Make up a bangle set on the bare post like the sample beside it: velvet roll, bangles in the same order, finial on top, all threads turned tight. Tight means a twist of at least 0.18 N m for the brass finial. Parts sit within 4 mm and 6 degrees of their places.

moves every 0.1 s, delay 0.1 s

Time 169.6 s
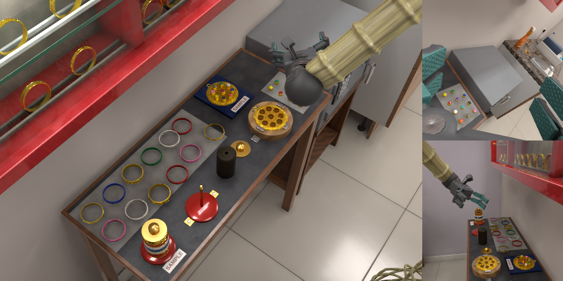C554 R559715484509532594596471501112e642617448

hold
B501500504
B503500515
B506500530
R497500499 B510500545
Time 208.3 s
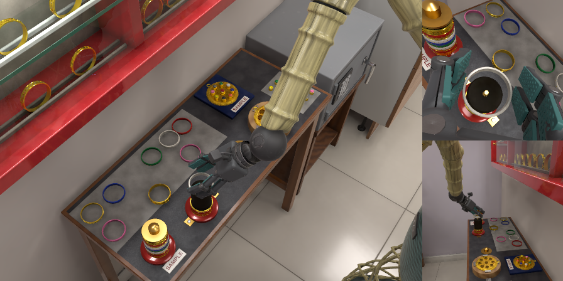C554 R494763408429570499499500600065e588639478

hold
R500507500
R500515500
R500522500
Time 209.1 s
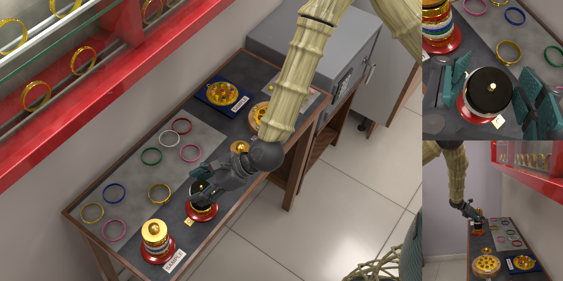C554 R494775408429570500500500600065e580650481

R500520500
R501509499
hold
hold
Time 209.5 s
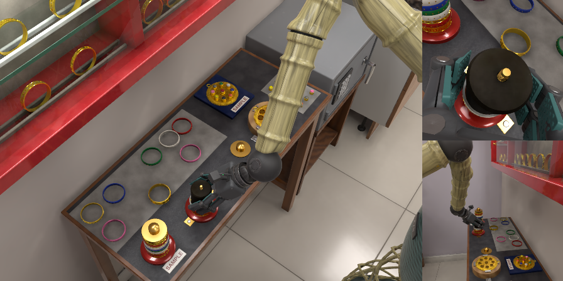C554 R494785408429570500500500600065e575658482

R500501500500500500515
hold
hold
hold
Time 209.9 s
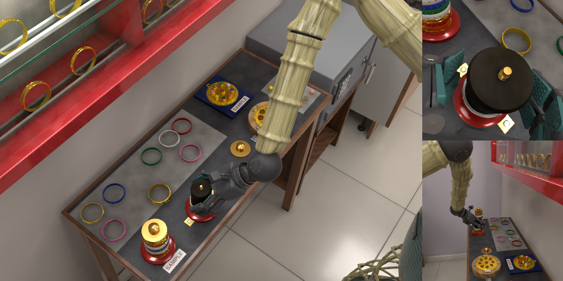C554 R494785409429570500500500600080e575658482

R500498499
R500492499
R500484500
R501471500
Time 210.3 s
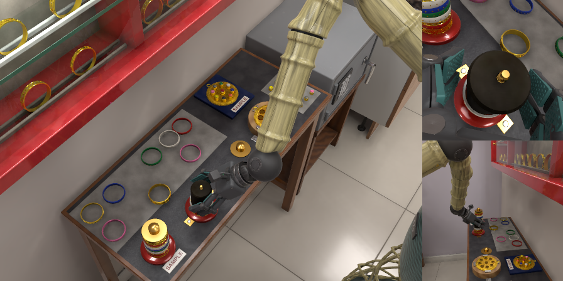C554 R494783408429570500500500600080e576657482

R499461501
R492461508e521465492
R484470517e519472494
R476489527500501499500e509492502
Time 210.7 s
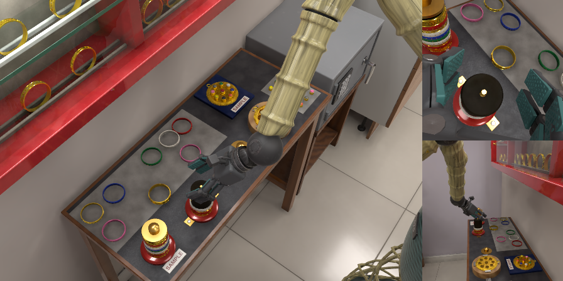C554 R491768411428570500500500600080e584645480

R471508533e499510509
R469519536e493519511
R470521535e491522511
R470521534e490522509
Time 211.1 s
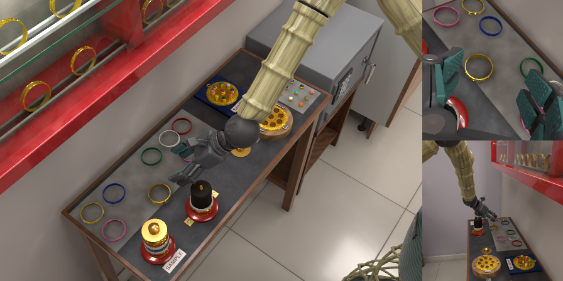C554 R478771425429571500501500600080e585646482

R470521533
R471522533
R471522534500501501500
R472520532
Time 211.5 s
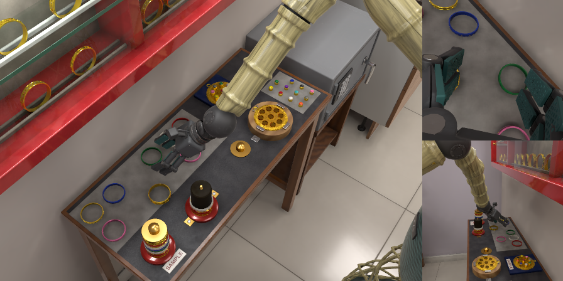C554 R465781440429571500501500600080e580656486

R476518528
R482514520
R489508512
R495503505
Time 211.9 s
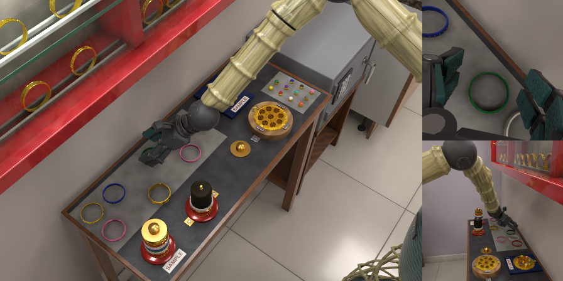C554 R455788451429570501501500600080e576665487

hold
hold
R500500500
R500501500
R500505500
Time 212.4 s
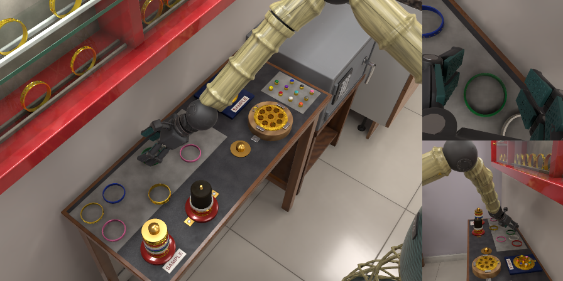C554 R454789452429570501502500600080e575666488

R500510500
R500513500
R501512500
R501507499
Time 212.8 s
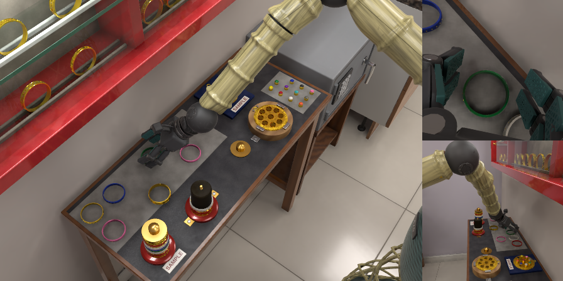C554 R454793452429570501502500600080e574670489

hold
hold
R500499500500500499482
hold
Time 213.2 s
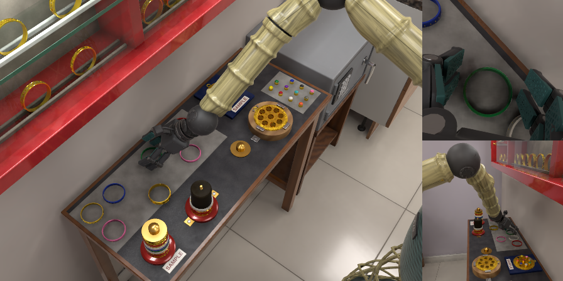C554 R454795452429570501502500600080e574671490

hold
hold
R500499500
R500493500
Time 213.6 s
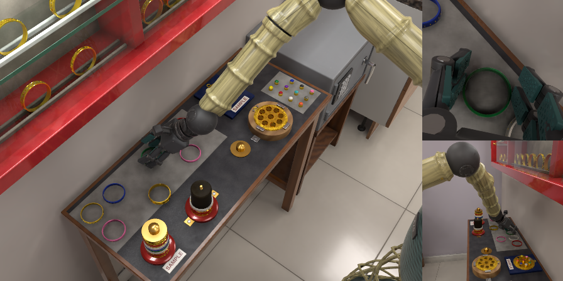C554 R454794452429571501502500600065e574670489

R501484498e503483493
R509476490e506476492
R517471480e510473493
R524472472e512473494
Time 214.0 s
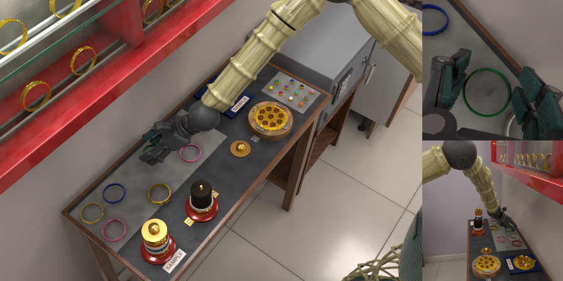C554 R457787449429571501501500600065e576664487

R528476468e512475495
R530477466e512477494
R530477465e511477493
R530477464500500500500e510476491
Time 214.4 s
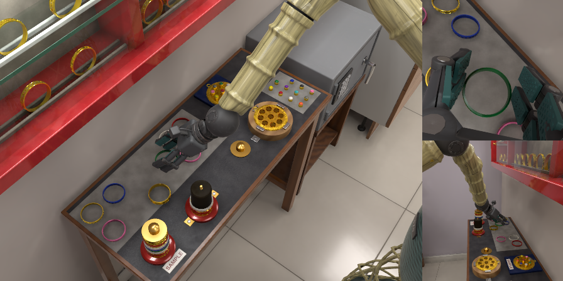C554 R470776435429571501502500600065e582653485

R530477464e510476489
R531478464e510477487
R530477465e510476486
R529480467e508479486
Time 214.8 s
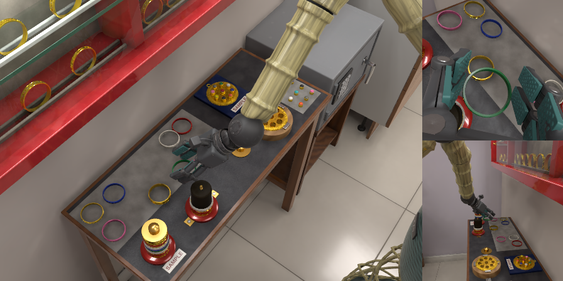C554 R484765420429570501502500600065e586643481

R526486469
R517498479
R508507489
R503507496
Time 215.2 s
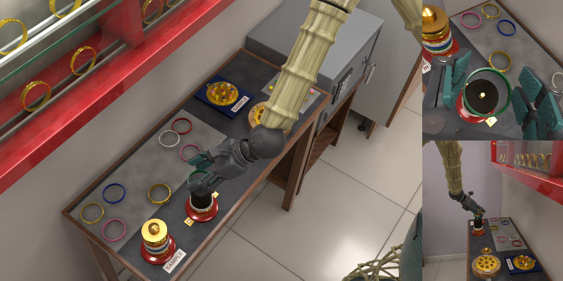C554 R493761409429570501502500600065e588636476

hold
hold
hold
hold
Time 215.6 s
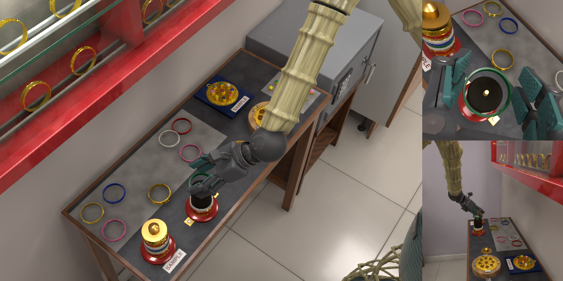C554 R494762408429571501502500600065e587638476

hold
R500500500
hold
hold
R499507500
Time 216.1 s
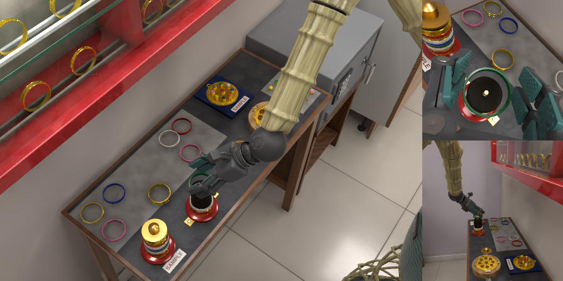C554 R494763409429571501502500600065e587638477

R499514500
R500520500
R500523500
R500528500
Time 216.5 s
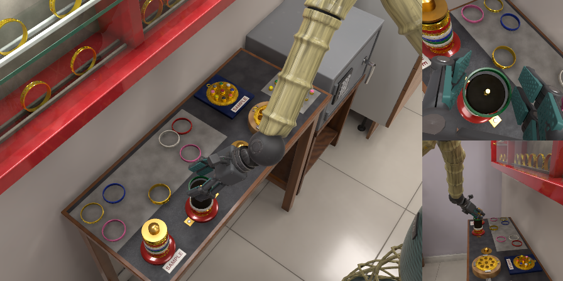C554 R494768409429571501502500600065e584642478

R500532500e483526504
R500527500
R500518499
R501508499
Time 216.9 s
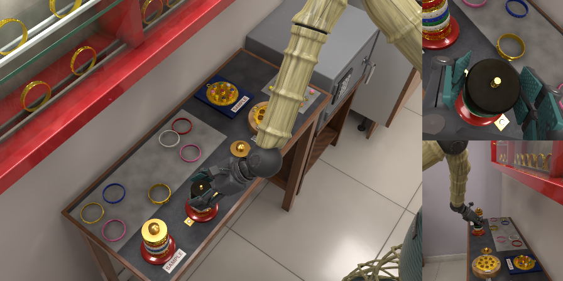C554 R493781409429571501502500600065e577653480

hold
R500501500
hold
R500501500500500500515
hold
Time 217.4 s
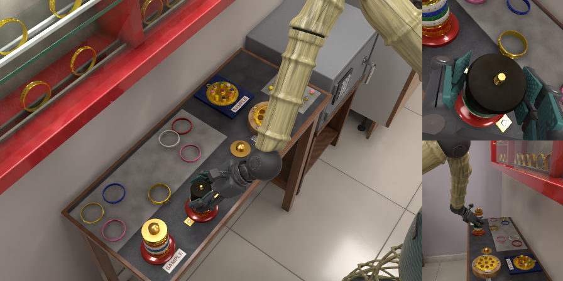C554 R494783409429570501502500600065e576655480

hold
hold
R500498500
R500491500
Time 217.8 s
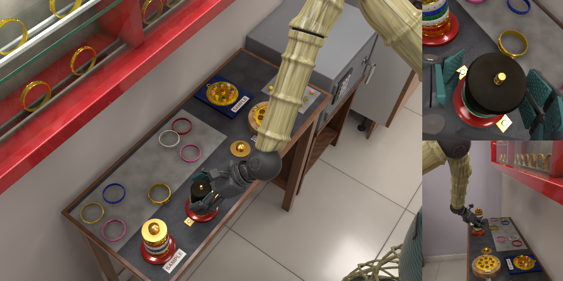C554 R494783409429570501502500600080e576655480

R499483500
R490476501
R477475504
R463488506e495491485
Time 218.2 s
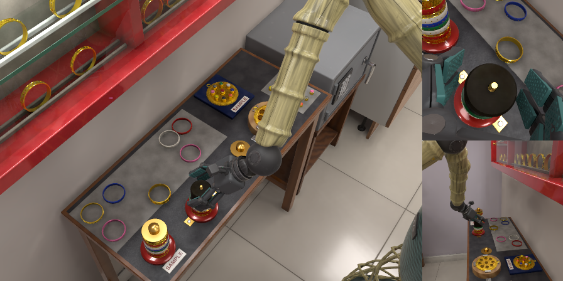C554 R492776409429570501502500600080e579650479

R452502508e484505484
R447509509500501501500e479514485
R447510509e477516484
R449510509e477517483
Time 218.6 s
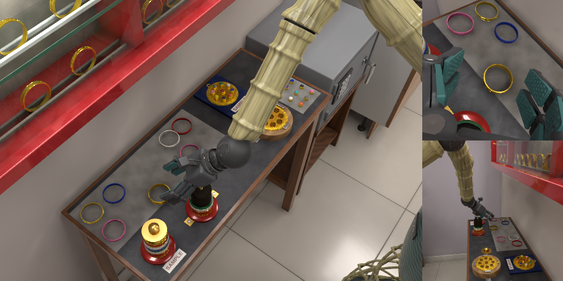C554 R472775412429570502502500600080e574650472

R449511509e477519482
R448512509500500501500e477520480
R448512509
R453514508501501501500
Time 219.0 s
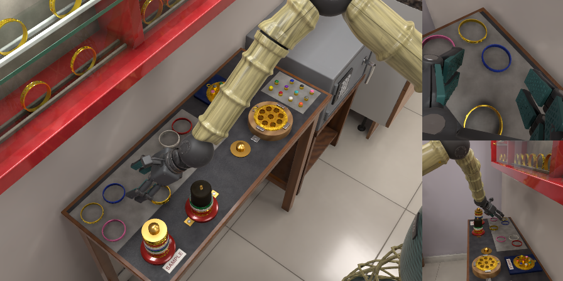C554 R449780416429570502503500600080e564657463

R459515506
R472517504
R485515503500500501500
R495508502
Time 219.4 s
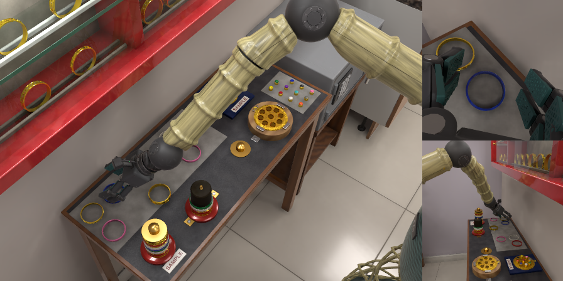C554 R431787418428570503503500600080e555667454

hold
hold
hold
hold
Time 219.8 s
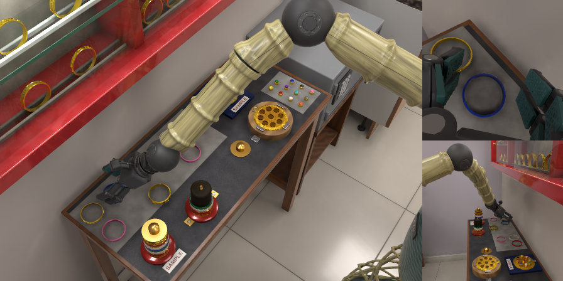C554 R430789419428569503503500600080e554670455

hold
hold
R501499499
hold
hold
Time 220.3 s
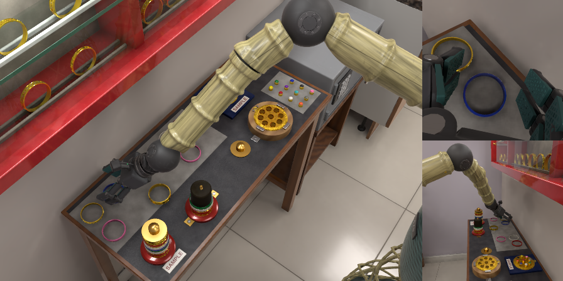C554 R430789419428569503503500600080e554670455

hold
R500506500
R500512500
R500514500
R500512500
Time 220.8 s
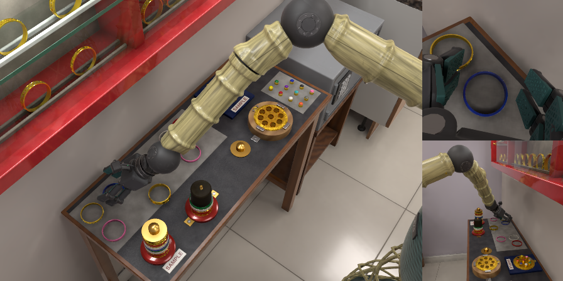C554 R430791419428569503503500600080e554672455

R500506500
hold
R501500500
R501500499500500500482
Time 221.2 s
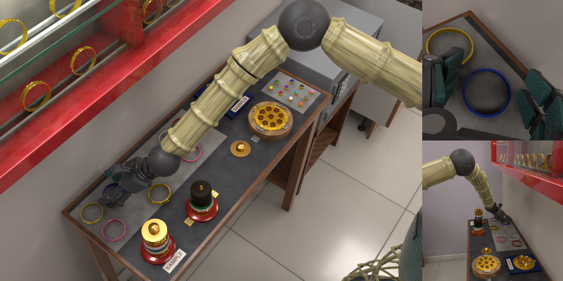C554 R430794419428569503503500600080e553675456

hold
R500500500
R500500500
R500499500
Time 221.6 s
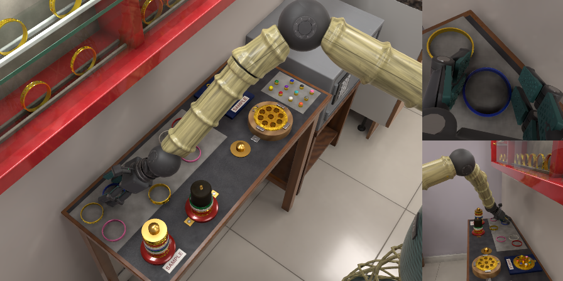C554 R430795419428569503503500600065e553675457

R501492500
R504483499e505484498
R518477496e512477506
R534476493500499500500e520472516
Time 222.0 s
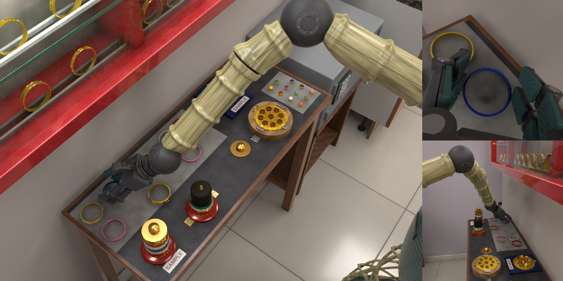C554 R431790419428569503503500600065e554671456

R544476493500498500500e524472521
R547476492500498500500e526472522
R548477491500498500500e526473520
R547476490
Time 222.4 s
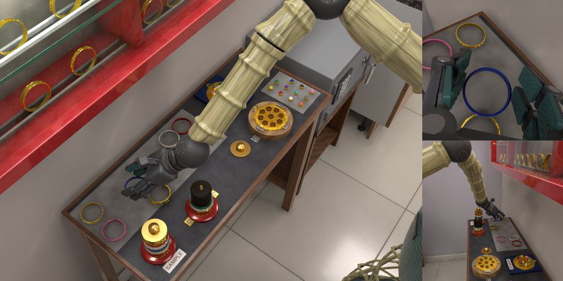C554 R451779416427569501501500600065e564659465

R547476491500499499500
R548476491500498499500
R548476491
R548477491500498500500e529474510
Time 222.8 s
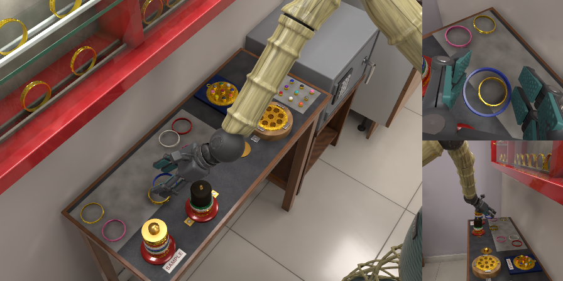C554 R472768412427569499499500600065e576648473

R546480491
R542484491500498499500
R529496494
R516507497
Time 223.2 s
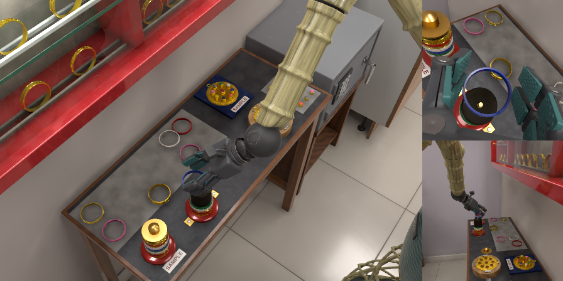C554 R491760409427568497496500600065e588639478

R506508499
hold
hold
R500506499
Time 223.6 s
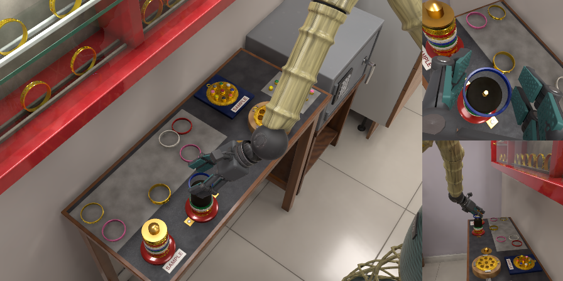C554 R494762409427569497496500600065e588640480

R499514500
R499519500
R500520500
R501525500
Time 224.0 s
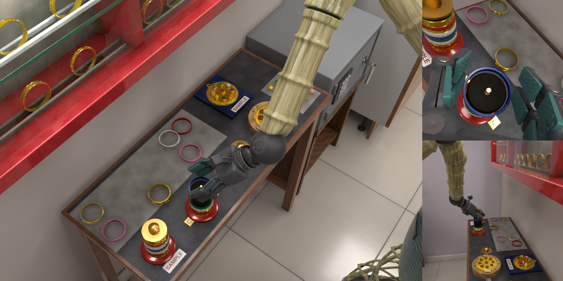C554 R494769409428569497496500600065e585644481

R501528499e485525505
R500524500e488520503
R500516500e492514503
R501507499e496507502
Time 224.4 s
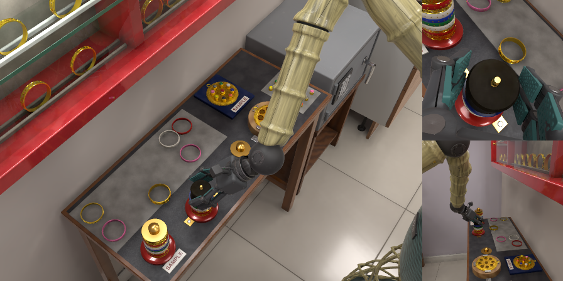C554 R494780409428569497496500600065e580654483

Re499502501
R500501500
hold
R500501500500500500515
hold
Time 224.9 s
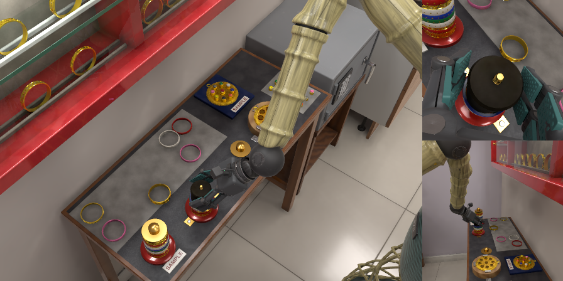C554 R494780408428569497496500600065e579656484

hold
hold
R500498499
R500491500
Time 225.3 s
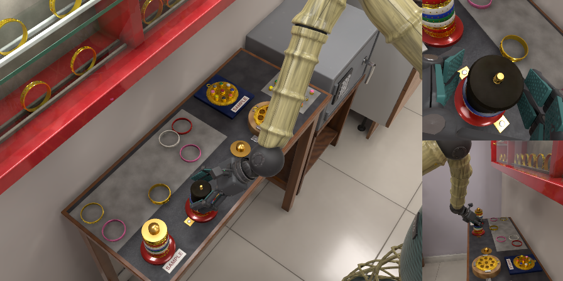C554 R494781409428569497496500600080e578656484

R500482500
R500468501500499500500e517472493
R498460505500498499500e525463492
R491469521500498499500e526473501
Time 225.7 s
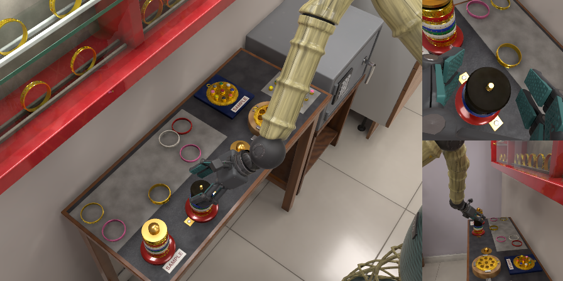C554 R494770409428569497495500600080e583649483

R483486538500498499500e522489512
R479502547500498499500e515502517
R479510548500498499500e509510518
R480513546500498500500e506513518
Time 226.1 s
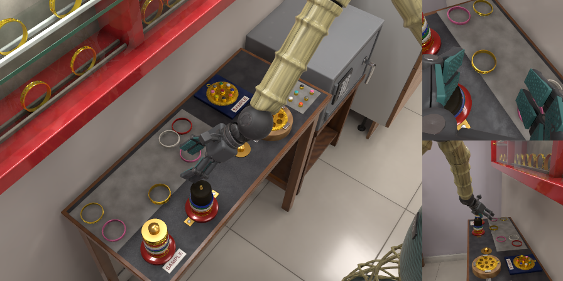C554 R486766426429570494492500600080e592642487

R480513547500498500500e504513516
R479514548
R479515547500499499500
R480516546500498499500
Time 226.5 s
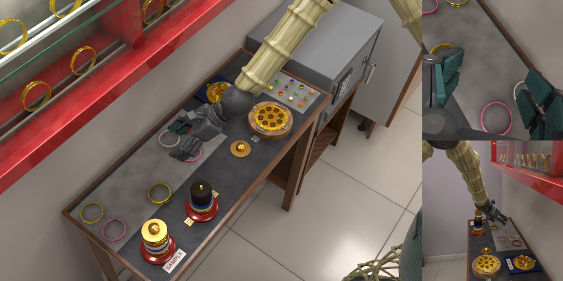C554 R476772447429570492489500599080e594648494

R481517544500498500500
R484523538500498500500
R487528531
R492526517501499500500
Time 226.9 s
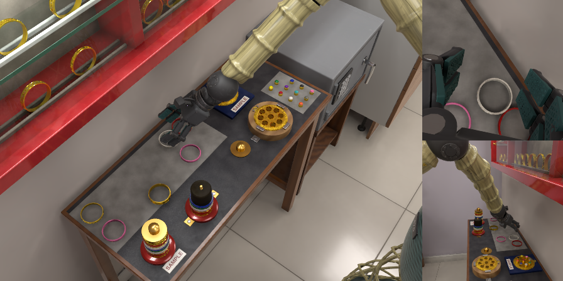C554 R468782465431571489485501599080e592656498

R497519506
R500509500
hold
hold
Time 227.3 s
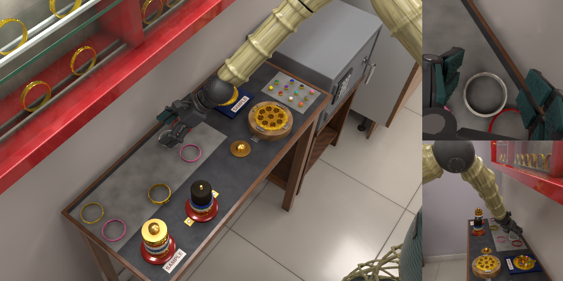C554 R467789468431571489485500599080e590665501

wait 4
R500499499
hold
hold
hold
R500505500
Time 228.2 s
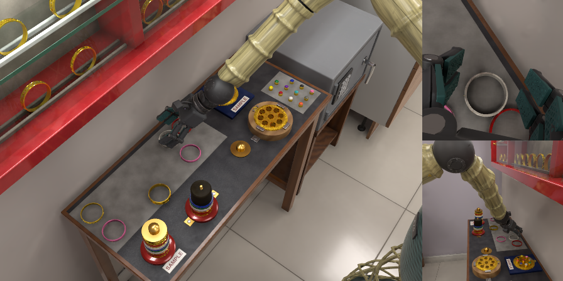C554 R467789468430571489485500599080e590665501

R500511501
R500513501
R500511500
R500507499
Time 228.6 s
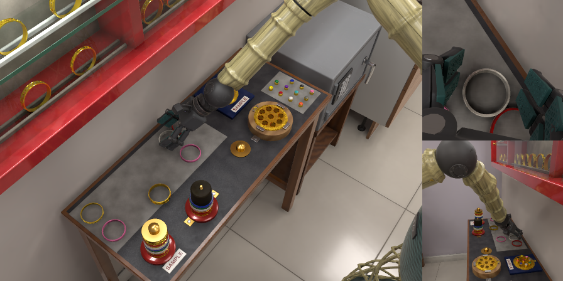C554 R467793468431571489485500599080e589668503

hold
hold
R500499500500500500483
hold
